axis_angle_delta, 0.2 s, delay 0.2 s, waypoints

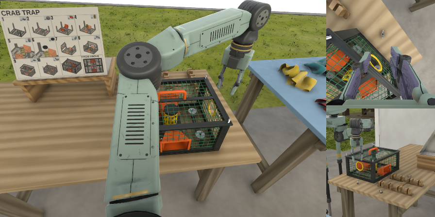R 587 -467 189, 0 1 -100, -87 -50 0, 43. Base. Head -24 44. Camera 231 -34 551, 66 -29 -69, -41 -91 0

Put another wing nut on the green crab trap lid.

position: 0.4 -2.4 -9.6; rotation: -0.09 -0.18 -0.98 3.3
base: 0.1 0.0 0.0
head: -0.9 0.1
